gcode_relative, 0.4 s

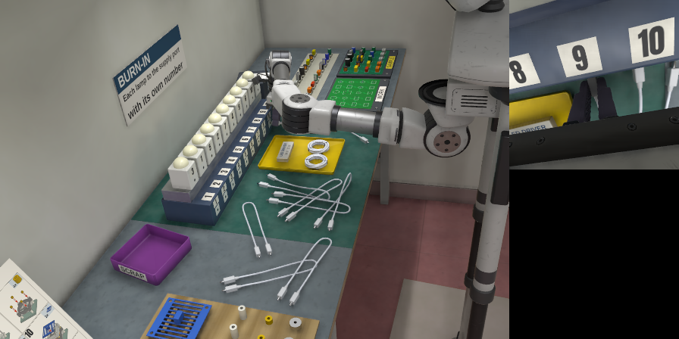R 792 -300 41, 16 1 -99, 2 -100 -1, 11. Base. Camera 209 1192 926, 35 -75 -56, -93 -34 -13

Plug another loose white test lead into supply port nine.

G91 G1 X10.1 Y0.4 Z0.4 A0.0 B0.0 C0.0 S0.0
